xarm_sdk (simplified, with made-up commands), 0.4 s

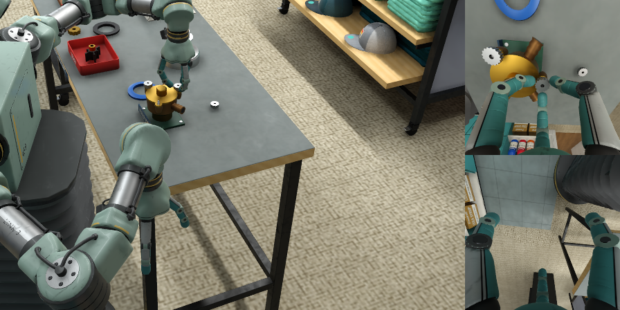R 386 -235 190, 0 0 -100, 0 100 0, 142, tips 0 -82 147, 71 41 147, -71 41 147. L 422 437 111, 0 0 -100, 54 84 0, 28, tips 0 22 147, 19 -11 147, -19 -11 147. Base. Camera 478 -1132 1162, 6 76 -64, 100 -3 5
right.set_servo_cartesian([385.9, -235.0, 190.0, 180.0, -0.1, -180.0])
right.set_gripper_position(850)
right.move_thumb(0.0, -81.8, 146.7)
right.move_index(70.7, 40.8, 146.7)
right.move_middle(-70.7, 40.8, 146.7)
left.set_servo_cartesian([421.6, 436.7, 111.5, 179.8, 0.1, 147.5])
left.set_gripper_position(167)
left.move_thumb(0.0, 22.0, 146.7)
left.move_index(19.3, -11.2, 146.5)
left.move_middle(-18.7, -10.9, 146.7)
base.move(0.0, 0.0, 0.0)

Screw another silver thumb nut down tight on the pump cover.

right.set_servo_cartesian([385.7, -235.0, 190.0, 180.0, -0.1, -180.0])
left.set_servo_cartesian([420.5, 436.6, 109.5, 180.1, 0.3, 211.6])
left.move_thumb(0.0, 22.1, 146.7)
left.move_index(19.4, -11.4, 146.5)
left.move_middle(-18.9, -10.9, 146.7)
